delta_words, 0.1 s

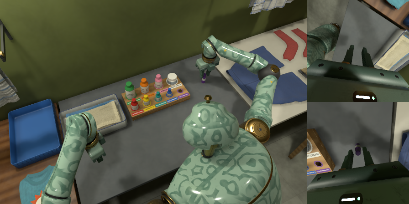R 241 904 862, -1 100 6, 91 -1 40, 29. L -235 776 347, 0 100 1, -59 -1 81, 25. Base. Camera 967, -3 80 60, 100 4 0

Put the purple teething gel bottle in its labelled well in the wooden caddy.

R right 0 tipaway 0 close 4 B500500500
